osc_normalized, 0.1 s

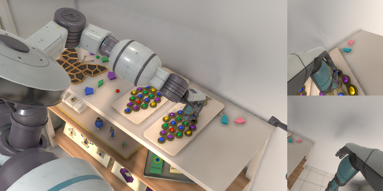R 719 -380 264, 0 0 -100, 100 0 0, 119, tips 21 -14 152, 30 130 154, 6 130 155. L 764 83 36, -1 0 -100, -99 -15 0, 4, tips 24 -39 134, 27 -71 136, 9 -56 79. Base. Camera 2 -543 1083, 45 56 -69, 77 -64 -1

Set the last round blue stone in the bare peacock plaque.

[0.000, 0.000, 0.000, 0.000, 0.000, 0.000, -1.00, 0.000, 0.000, 0.000, 0.000, 0.000, 0.000, 0.000, 0.000, 0.000, 0.001, -0.012, -0.017, 0.000, 0.000, 0.000, 1.00, 0.000, 0.000, 0.000, 0.000, 0.000, 0.000, 0.000, 0.000, 0.000, 0.000, 0.000, 0.000]
